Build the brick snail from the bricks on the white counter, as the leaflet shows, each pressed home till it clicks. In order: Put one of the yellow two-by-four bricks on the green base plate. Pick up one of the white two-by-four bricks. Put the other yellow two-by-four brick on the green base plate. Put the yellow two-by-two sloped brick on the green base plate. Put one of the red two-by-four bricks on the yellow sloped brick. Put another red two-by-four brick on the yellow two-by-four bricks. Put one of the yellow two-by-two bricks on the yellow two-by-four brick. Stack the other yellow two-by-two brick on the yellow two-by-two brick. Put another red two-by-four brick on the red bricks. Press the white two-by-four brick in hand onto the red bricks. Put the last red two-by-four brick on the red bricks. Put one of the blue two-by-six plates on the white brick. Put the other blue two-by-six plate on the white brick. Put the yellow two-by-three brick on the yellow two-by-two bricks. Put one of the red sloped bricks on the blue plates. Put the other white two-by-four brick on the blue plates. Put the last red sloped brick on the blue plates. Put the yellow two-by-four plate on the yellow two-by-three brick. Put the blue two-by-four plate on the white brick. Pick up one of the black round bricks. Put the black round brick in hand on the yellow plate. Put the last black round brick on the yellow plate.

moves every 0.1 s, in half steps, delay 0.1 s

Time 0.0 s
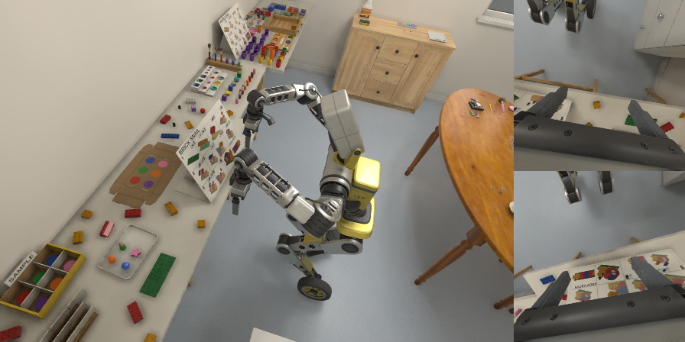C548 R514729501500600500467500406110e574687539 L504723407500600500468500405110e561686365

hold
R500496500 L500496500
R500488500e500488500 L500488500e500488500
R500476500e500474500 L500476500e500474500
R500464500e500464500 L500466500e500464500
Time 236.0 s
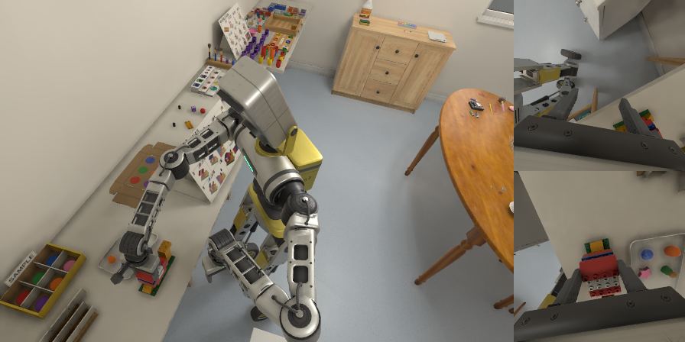C548 R427758349500600500405500530062e446690417 L491742344500600500412500453074e537672291

R502512501
R500508500
hold
hold
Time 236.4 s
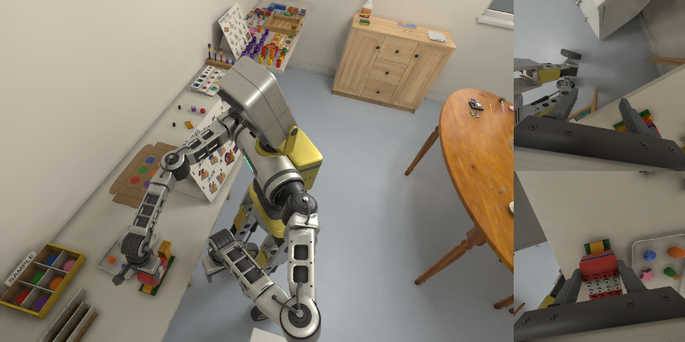C548 R427760349500600500404500529062e446691417 L491741344500600500412500453074e537672291

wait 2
R500520503
R502532507501500498500
R501536508
hold
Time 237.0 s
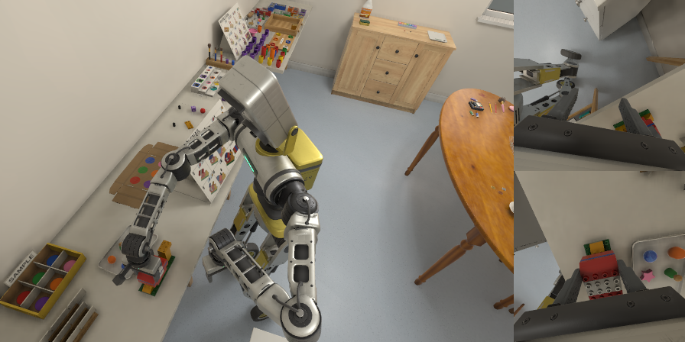C548 R427761349500600500404500529063e446691417 L491741345500600500412500453074e537672291

R501518506
R500506500501500498500
R500502500
hold
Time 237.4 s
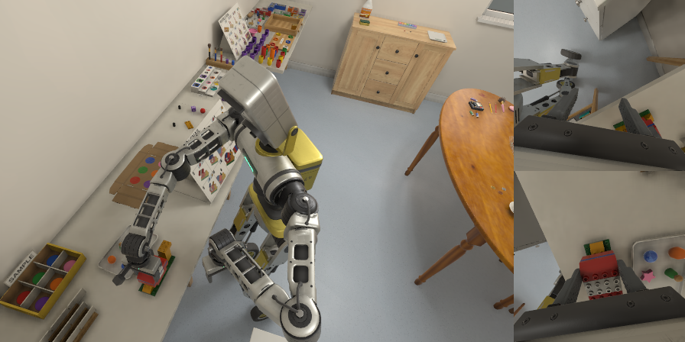C548 R427761349500600500404500529062e446691417 L491742344500600500412500453074e537672291

hold
R500502500501500498512
hold
R502502501
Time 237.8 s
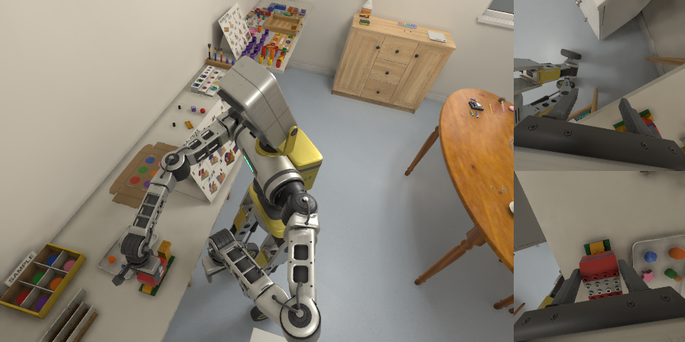C548 R427761349500600500404500529075e446691417 L491741344500600500412500453074e537672291

hold
R499498502
R500486503
R501472508
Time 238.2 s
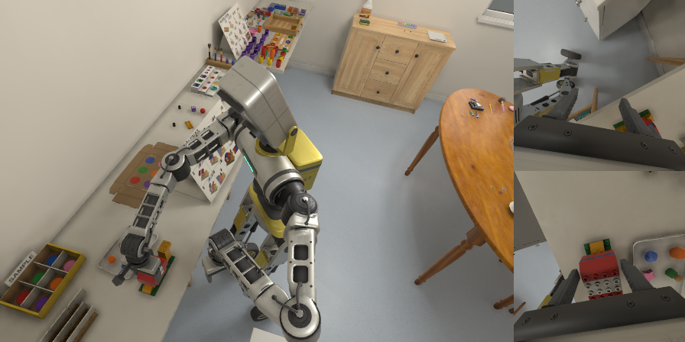C548 R427761349501600500404501529074e446691417 L491741344500600500412500453074e537672291

R501462531
R497462562500502500505
R488476595500506500500
R480490615500508500500
